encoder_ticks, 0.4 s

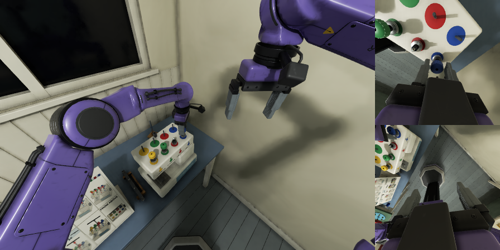R joints 152 41 69 98 7 -134 105, 389 -170 1267, 0 0 -100, 0 -100 0, 94. L joints 124 -8 35 58 -1 -84 135, 589 8 1008, 0 0 -100, 97 -26 0, 40. Torso joints 745. Base. Camera 133 -3 1466, 73 -2 -68, -3 -100 0
3774,2518,2832,3165,2130,521,3240,94,3461,1956,2444,2713,2037,1087,3586,40,745,0,0,2048

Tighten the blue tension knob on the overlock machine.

3773,2518,2832,3164,2129,521,3239,94,3460,1954,2443,2709,2039,1086,3593,0,745,0,0,2048
